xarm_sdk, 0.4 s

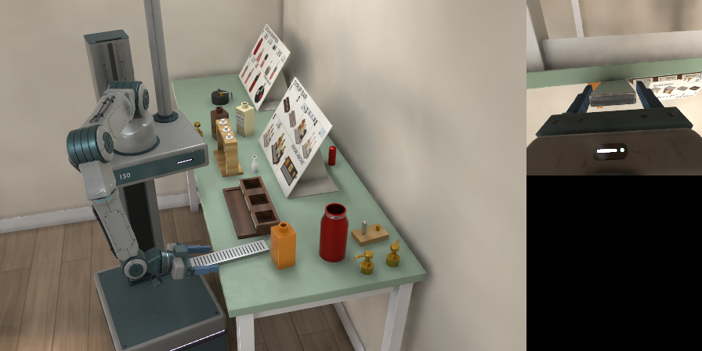R 506 84 15, 9 97 -24, -100 9 0, 80. Base. Camera 1643 -283 1077, -76 36 -55, 44 90 -1
arm.set_servo_cartesian([506.3, 83.8, 14.9, -179.9, 76.1, -95.1])
arm.set_gripper_position(617)
base.move(0.0, 0.0, 0.0)

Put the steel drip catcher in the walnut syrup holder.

arm.set_servo_cartesian([507.4, 95.8, 23.4, -180.2, 58.2, -95.4])
